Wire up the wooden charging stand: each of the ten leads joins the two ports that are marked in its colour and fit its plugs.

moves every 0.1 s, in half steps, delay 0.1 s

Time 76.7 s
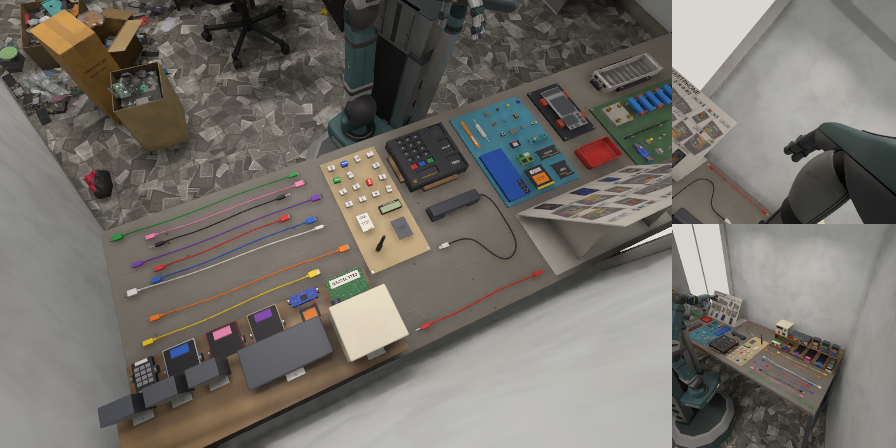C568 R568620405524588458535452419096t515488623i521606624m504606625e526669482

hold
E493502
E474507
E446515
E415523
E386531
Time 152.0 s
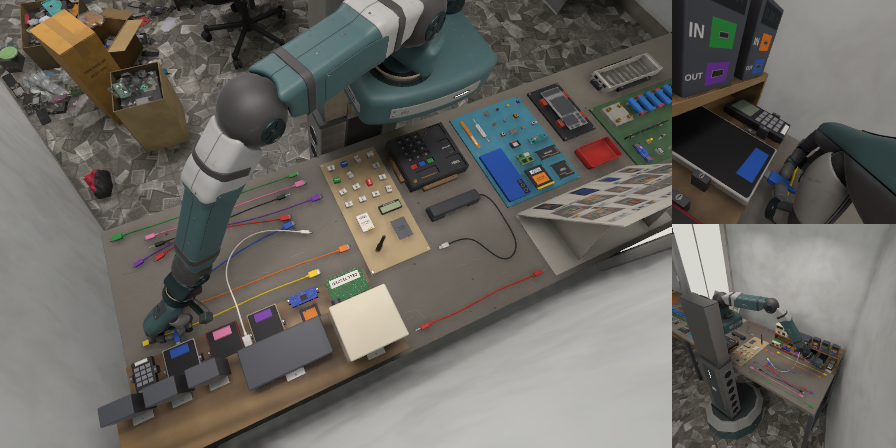C568 R415715265507595471408495461001t518534607i519556609m507545563e476598332

hold
hold
hold
hold
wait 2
R502502496
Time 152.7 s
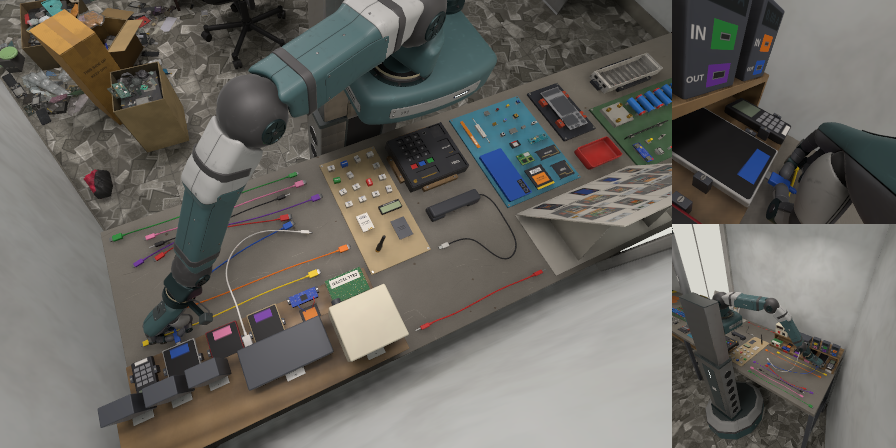C568 R415715265507595471408495461001t517534607i519557609m507545563e476598332

hold
hold
hold
R502500499
R501498502
hold
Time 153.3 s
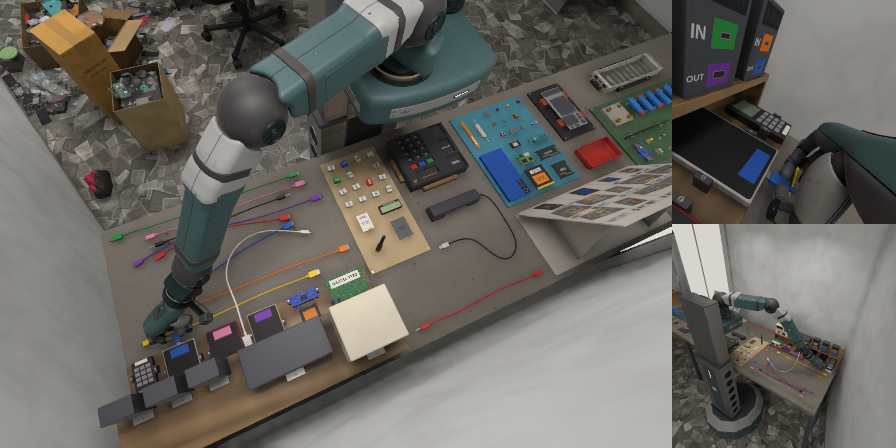C568 R415715265507595471408495461001t517534607i519557609m507545563e476598332

hold
R503500498
hold
R504500495
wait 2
R500500500
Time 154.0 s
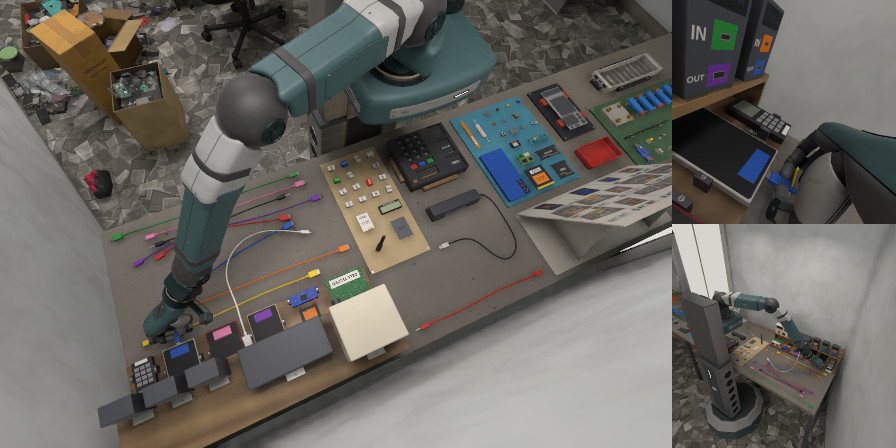C568 R415715265507595471408495461001t517534607i519557609m507545563e476598332

R500500503
R498500504
R498500507
hold
hold
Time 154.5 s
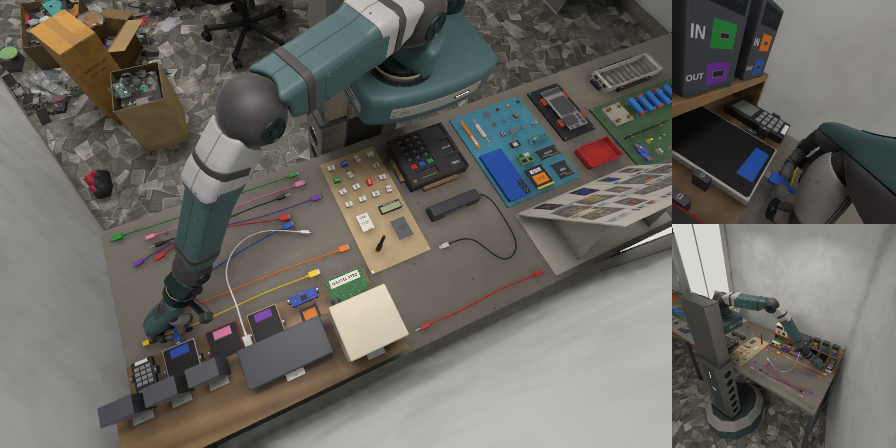C568 R415715266507595471408495461001t517534607i519556609m507545563e476598332

R500500500
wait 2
R499500498
R499500496
hold
R502500496
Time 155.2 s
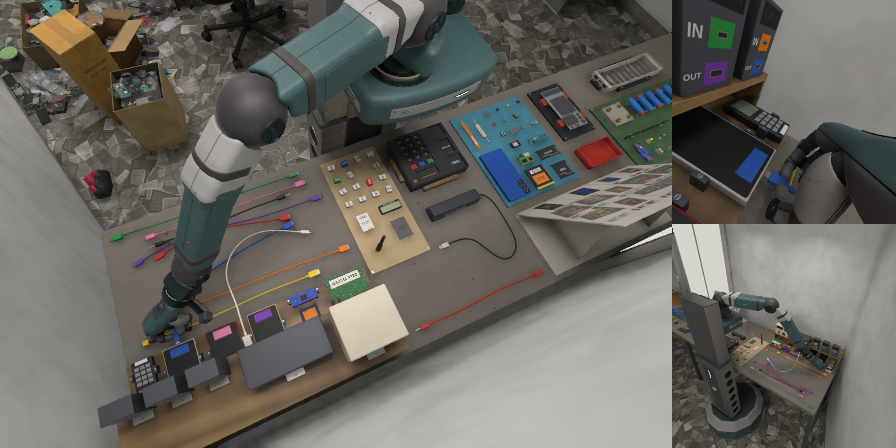C568 R415715265507595471408495461001t517534607i519556609m507545563e476598332

R502500496
R501500494
R502500493
hold
hold
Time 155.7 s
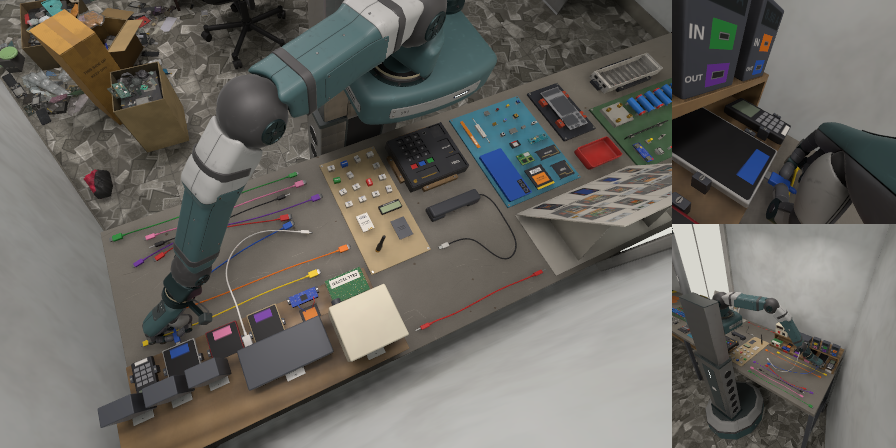C568 R415715265507595471408495461001t517534607i519557609m507545563e476598332

R500500497
R500500500
R500500503
R498502504
hold
hold
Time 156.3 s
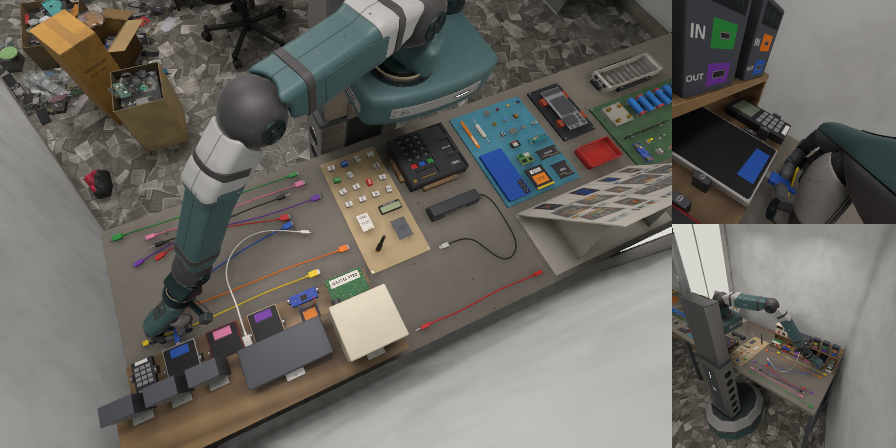C568 R415715265507595471408495461001t517534607i519556609m507545563e476598332

hold
R498502501
hold
R498502501
hold
hold
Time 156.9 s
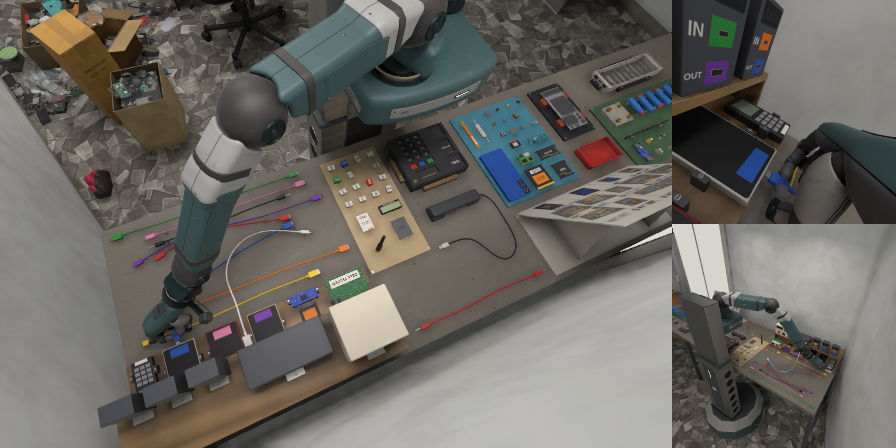C568 R415715265507595471408495461001t517534607i519556609m507545563e476598332

hold
R500500500504496502500
R500500500507492502500t505523486i505478482
R500500497
R502500496
R502500496
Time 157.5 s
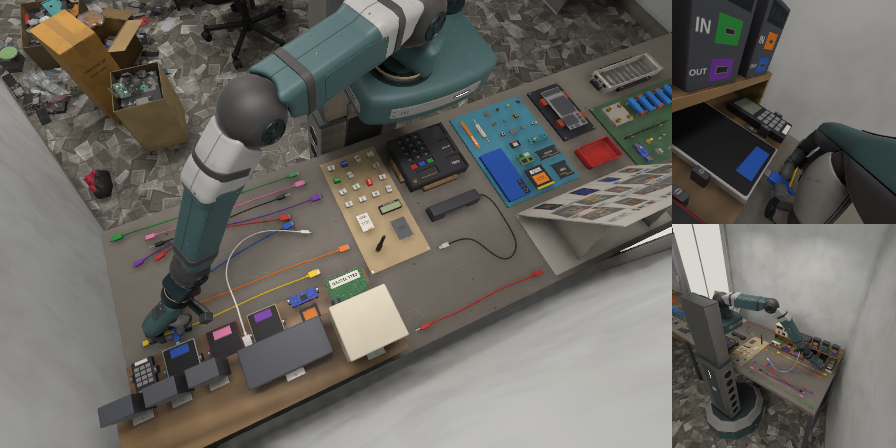C568 R415715265507596474409495458002t519534607i519556608m507545563e476598332

R501498494
R501498494
hold
R501500494t503524484i505479483
hold
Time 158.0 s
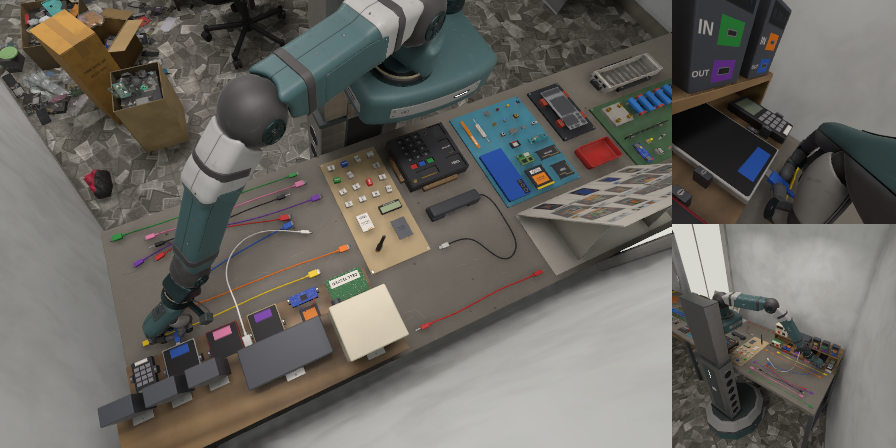C568 R415715265507596474409495458002t519533608i519555608m507545563e476599332

hold
hold
hold
R499498496
R499496496
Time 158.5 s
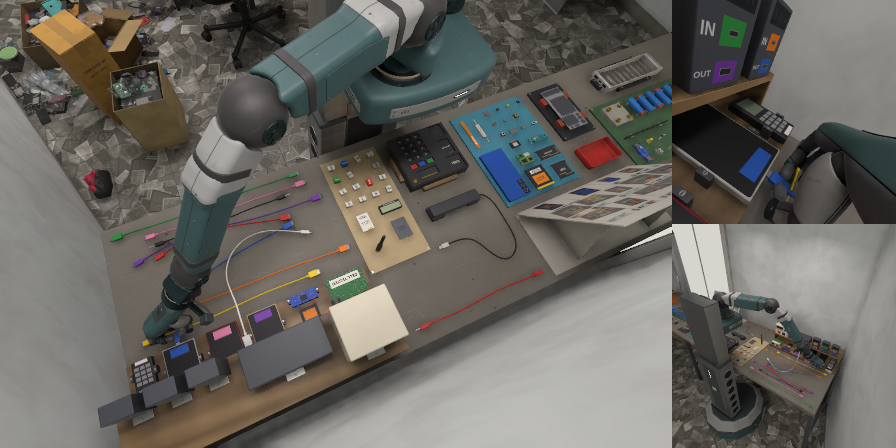C568 R415715265507596474409495458002t518533608i519556608m507545563e476599332

R498496494
R500496493
hold
hold
R499500496
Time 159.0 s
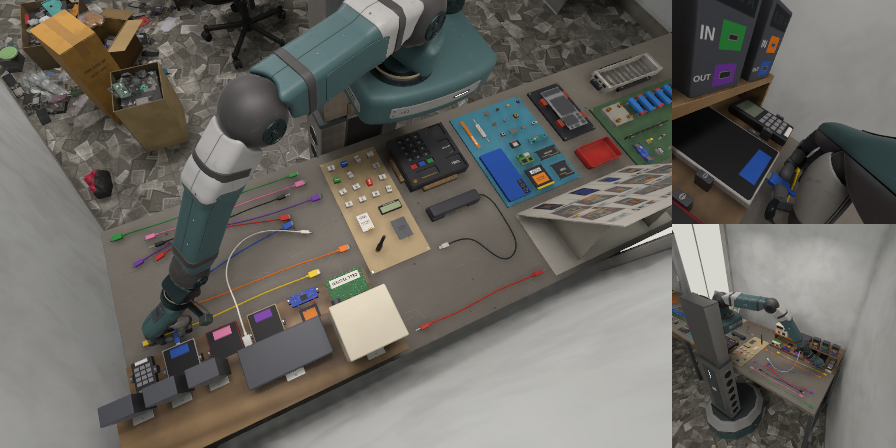C568 R415715264507596474409495458002t518533608i519556608m507545563e476598332

hold
hold
hold
hold
hold
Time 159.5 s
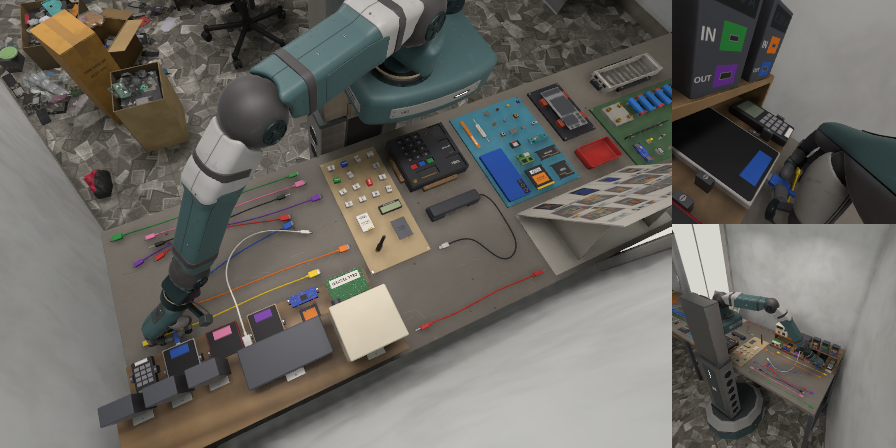C568 R415715264507596474409495458002t517534608i519556608m507545563e477598332

R501500494500500500500
R502502493
hold
R501500494
hold
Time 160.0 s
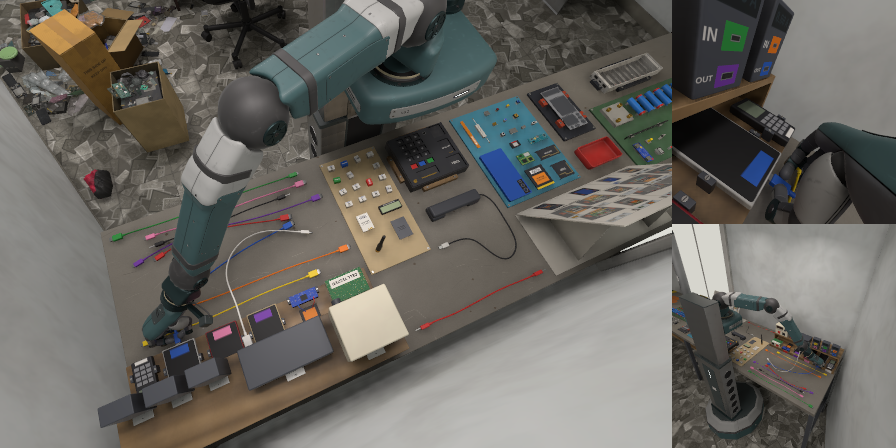C568 R415715264508596474409496458002t517534608i519556608m507545563e477599332

hold
hold
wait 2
R501500494
R502500493
hold
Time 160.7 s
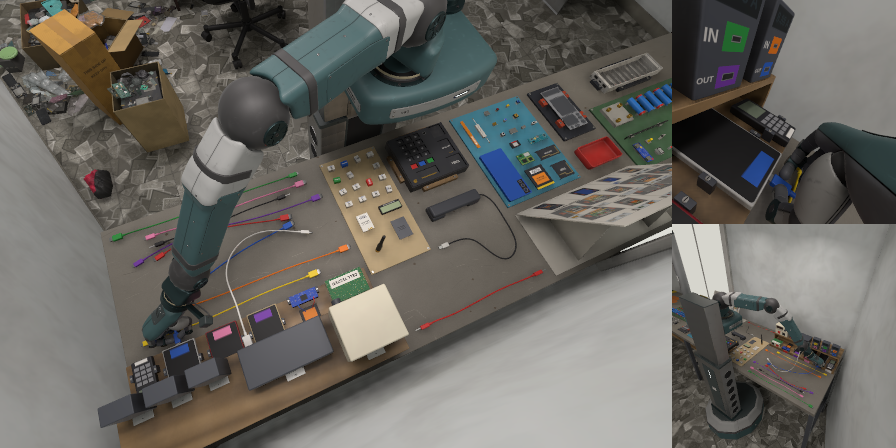C568 R415715263508596474409496458002t517534608i519556608m507545563e477599331

hold
hold
R499500496
hold
Rt505524483i505479484
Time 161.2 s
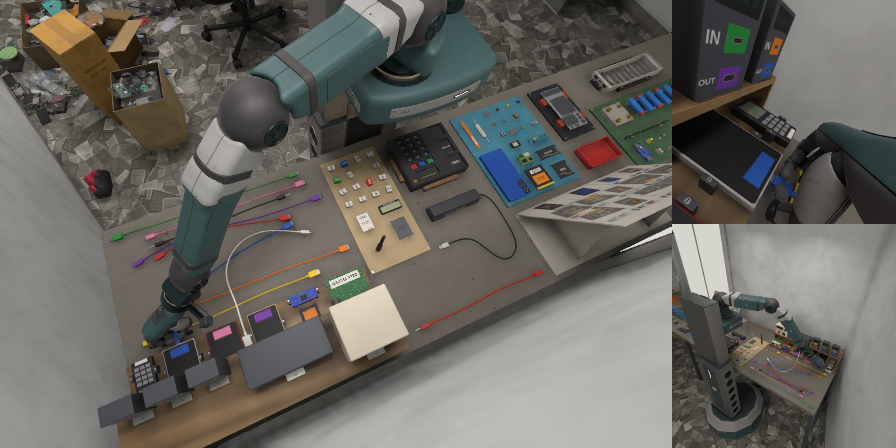C568 R415715263508596474410496458002t517534608i519556608m507545563e477599331

hold
Rt504519488i503484489
R503500500t501507497i501494497
R504502502t499499500i500501500
R504502502t499496501i499503500
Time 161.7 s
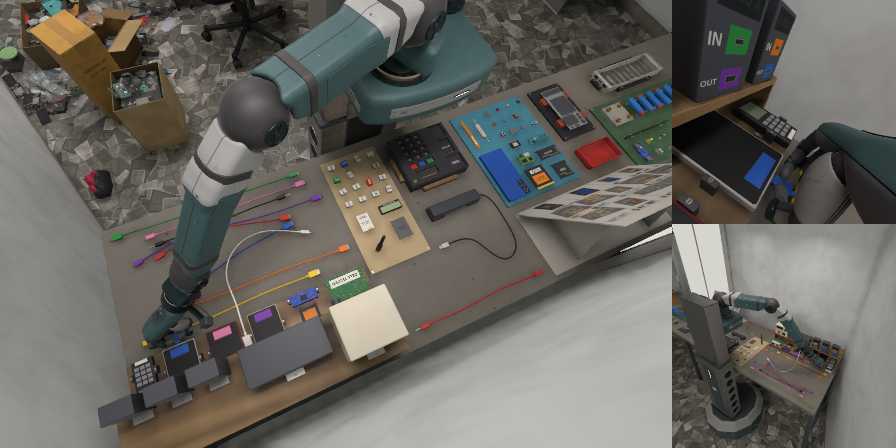C568 R416714263507596474410495458002t518534608i519556609m507545563e477598331

Rt500494501i500505500
R501498502t500494500i499507499m500499505
R498494504t501500499m500499506
R495492514i499503499m500500506
R491496522501500502500i500499500m500500506
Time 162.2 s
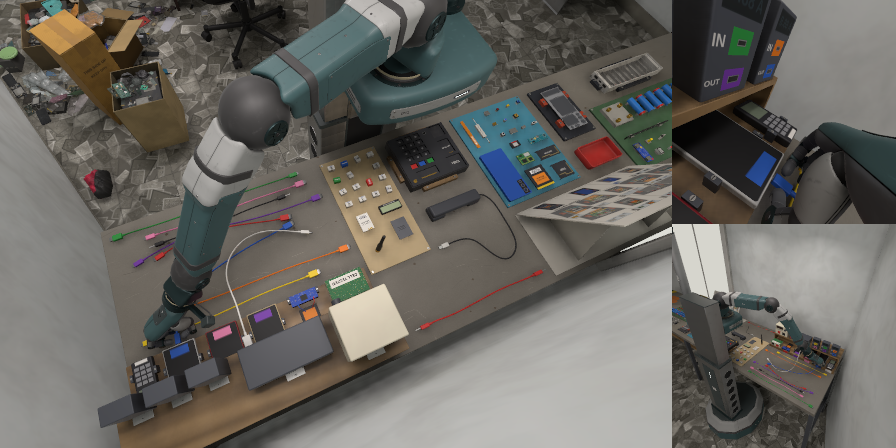C568 R416714264507596474410495458010t517529607i518564608m507544567e477597332

R488502524501500502500t500501499i500499500m500500506
R490508520501502502500t500501499i500499500
R494506512
hold
hold
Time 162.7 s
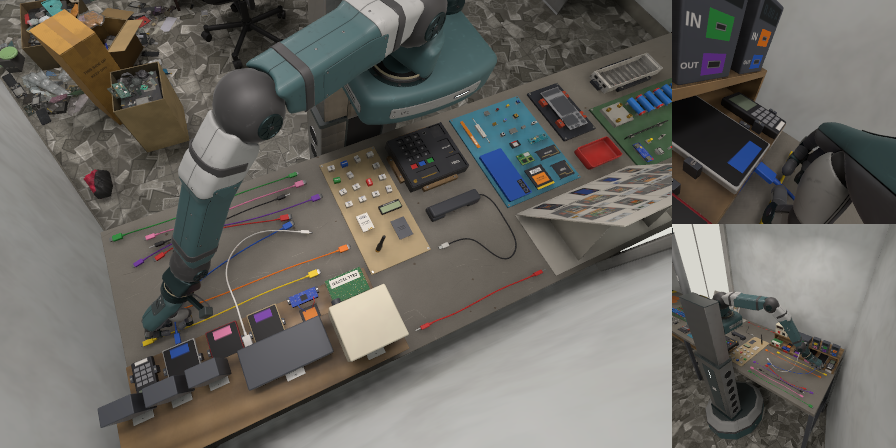C568 R414715269506597475409495458007t518531606i518563608m507544574e475597333

hold
R502506499t500504500i501495500
R502510499
Ri501495500
R502502499t500502500i500495500
Rt500502500i500495500
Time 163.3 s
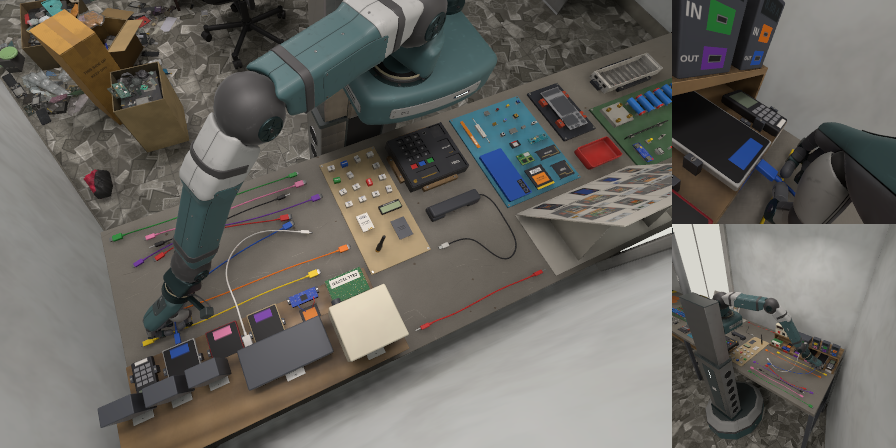C568 R414716269506597475409495458001t518535606i519558608m507544574e475598333

R500500500t500497500i501495500
Rt500498500i500499500
Rt501507496i502492495m500500499
R500496497t502517490i503486489m500500497
R501492494t503522486i504481485
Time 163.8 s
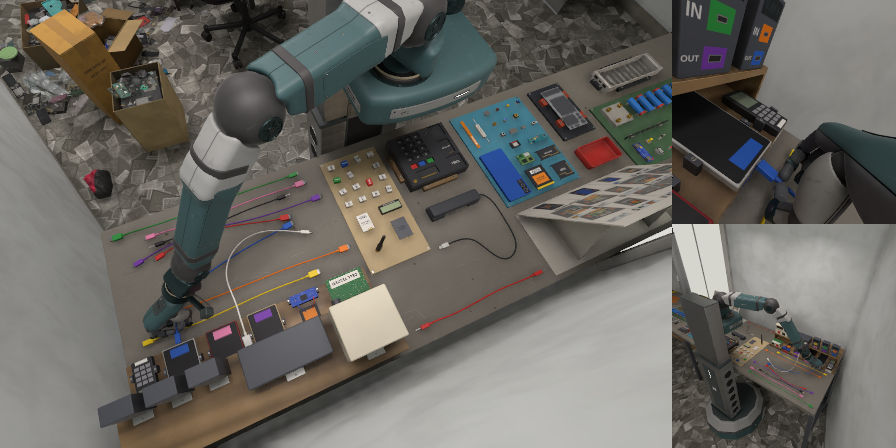C568 R414716268506597475409495458000t518536605i520552607m507544573e475598333

R502494493t503521487m500500497
R503498490500500500500m500500497
R503498488i504481486m500500497
R503498488m500500497
R505498486500498500500t504521486m500500497
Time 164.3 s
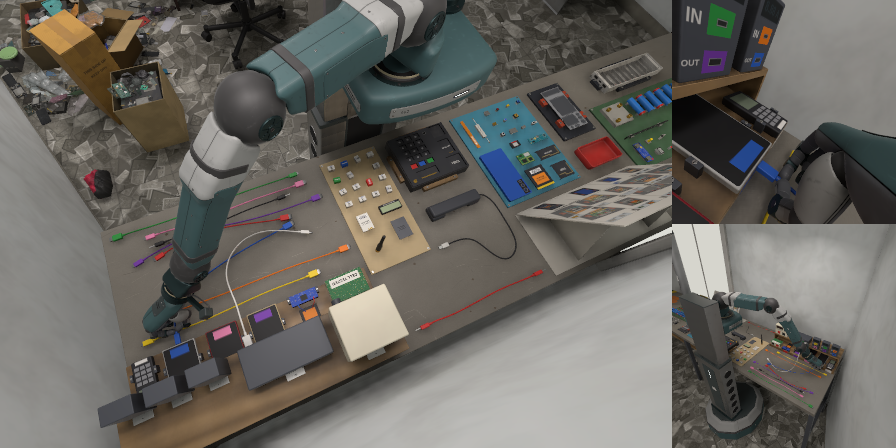C568 R414715268507596474409495458000t517538605i519552607m507544569e475598333

R505500484i505480485m500500497
hold
R505500486t504521486m500500497
R505500486
hold
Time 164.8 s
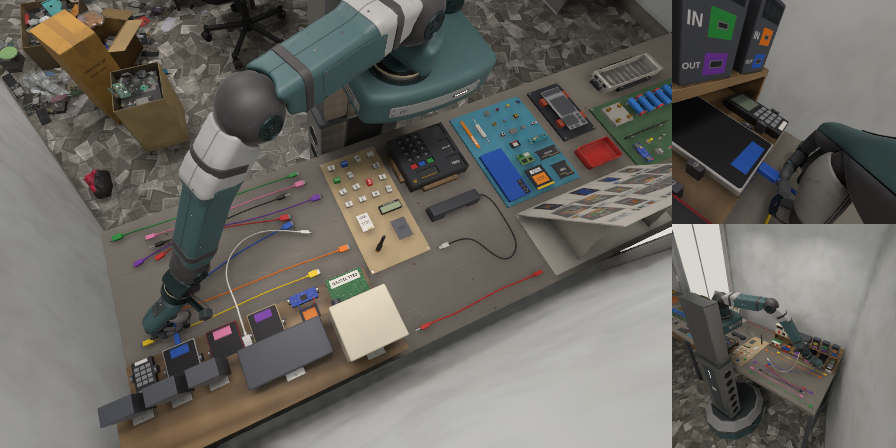C568 R414715267507596474409496458000t516539605i519553608m507544564e476598333

Ri505479484m500501499
R504498495t504515491i504485489m500500502
R502498499t502502499i500499497m499500506
R502498499t501493501i499508500m499499507
R500498500501500502500t502491502i499510500
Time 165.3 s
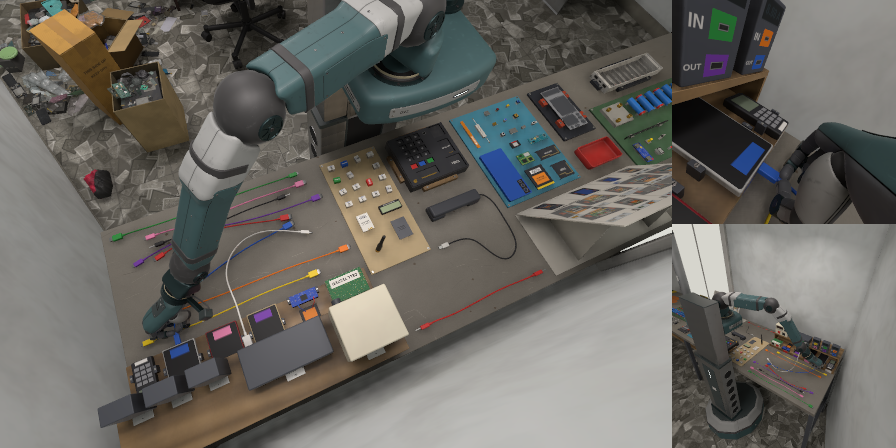C568 R414715267507596475409495458000t516539605i519554608m506544567e476597333

Rt501490502i499509500m500500502
R497494500t500496501i499508501m500500502
R498474514501500502500i500503500m500500502
R504450532502500503500i500499500m500500502
R526442548506492505500m500500503
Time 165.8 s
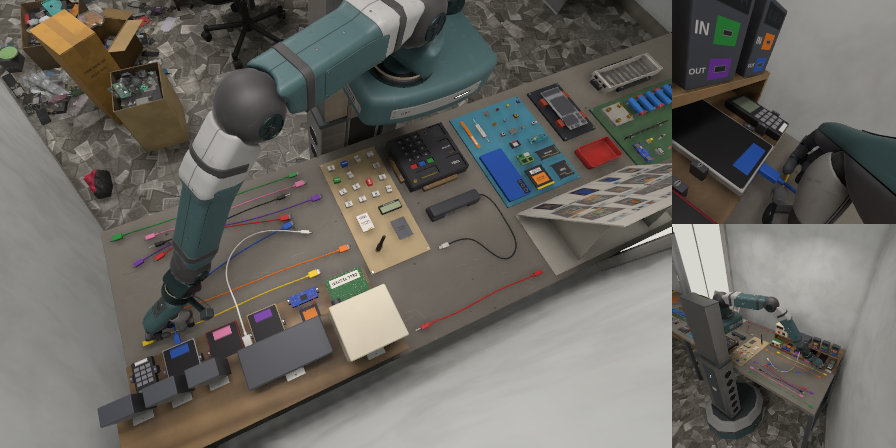C568 R415711269506597475409495458008t517531607i518565608m506543572e476590334

R550448557512486509500i500498500
R568456561513480510500
R577462562516478511500
R581468562516476511500
R582476563516476511500
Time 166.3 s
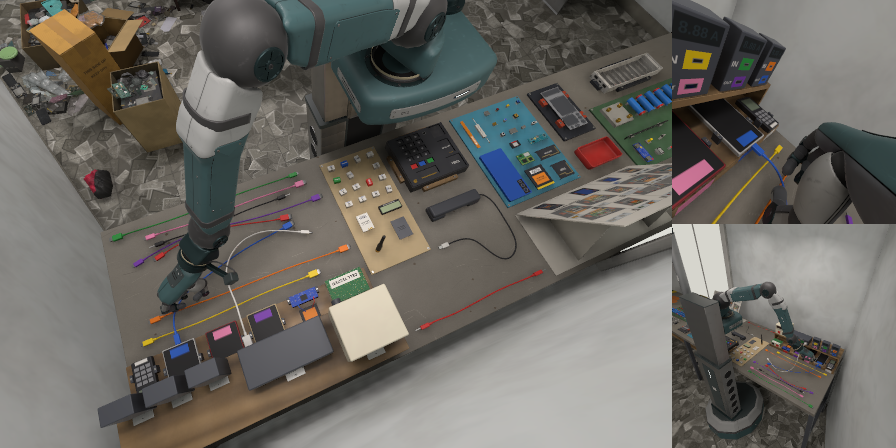C568 R430698286499599486418491444007t517531607i518563608m506543574e480568338

R584492565516476511500
R582506566516476511500
R582518566516476511500
R582526566516476511500
R581528564514474512500
